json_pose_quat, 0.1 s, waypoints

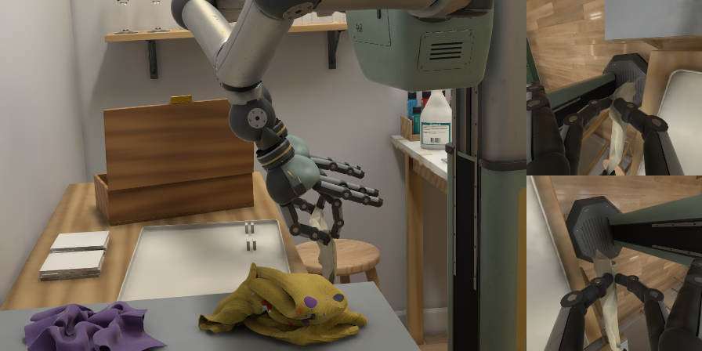R 239 -38 104, -48 9 -87, -86 15 49, 0, tips 0 -10 146, 23 103 129, 0 7 145, -23 103 129. L 279 172 107, -49 9 -86, 85 -15 -50, 1, tips 0 8 144, 23 -99 133, 0 -10 146, -23 -102 130. Base. Camera 665 1471 511, -21 -95 -22, -97 22 -5
{"right": {"position": [0.239, -0.038, 0.104], "rotation": [0.160, 0.624, -0.740, -0.194], "gripper": 0.000, "thumb": [0.000, -0.010, 0.146], "index": [0.023, 0.103, 0.129], "middle": [0.000, 0.007, 0.145], "ring": [-0.023, 0.103, 0.129]}, "left": {"position": [0.279, 0.172, 0.107], "rotation": [0.201, -0.741, -0.619, 0.165], "gripper": 0.001, "thumb": [0.000, 0.008, 0.144], "index": [0.023, -0.099, 0.133], "middle": [0.000, -0.010, 0.146], "ring": [-0.023, -0.102, 0.130]}, "base": [0.000, 0.000, 0.000]}

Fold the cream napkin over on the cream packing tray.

{"right": {"position": [0.245, -0.038, 0.098], "rotation": [0.154, 0.625, -0.742, -0.188], "thumb": [0.000, -0.007, 0.144], "index": [0.023, 0.102, 0.129], "middle": [0.000, 0.002, 0.143]}, "left": {"position": [0.285, 0.171, 0.102], "rotation": [0.197, -0.742, -0.620, 0.160], "gripper": 0.000, "thumb": [0.000, 0.006, 0.144], "index": [0.023, -0.101, 0.131], "middle": [0.000, -0.004, 0.144], "ring": [-0.023, -0.103, 0.128]}, "base": [0.000, 0.000, 0.001]}
